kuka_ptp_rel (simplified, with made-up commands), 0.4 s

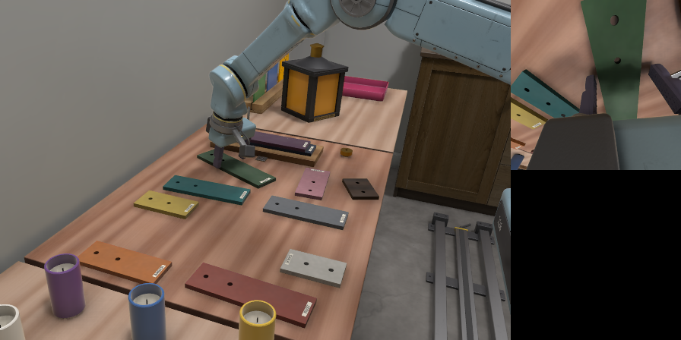R joints 11 69 -7 65 -2 41 -6, 727 -179 21, 18 -8 -98, -41 -91 -1, 68. Torso joints 541. Base. Camera 359 673 459, 28 -85 -44, -94 -34 5

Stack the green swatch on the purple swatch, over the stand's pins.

PTP_REL {A1 0.25, A2 0.62, A3 0.15, A4 0.08, A5 0.23, A6 -0.84, A7 0.03}
